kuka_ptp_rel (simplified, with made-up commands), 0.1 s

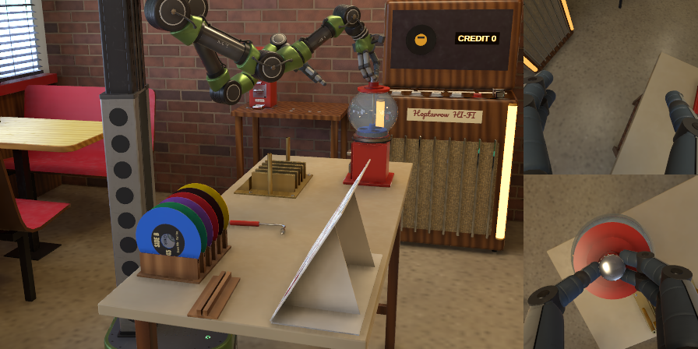R joints -25 55 68 5 -80 145, 760 67 386, 27 -20 -94, -59 -81 1, 18, tips 0 -18 144, 12 18 147, -12 16 146. L joints 44 21 104 62 -103 64, 599 503 312, 74 10 -67, 14 -99 0, 126, tips 0 74 145, 12 -72 147, -12 -72 147. Torso joints 688. Base. Camera 419 -2177 690, -3 96 -28, 100 2 -2

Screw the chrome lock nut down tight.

R: GRIP(2.9)
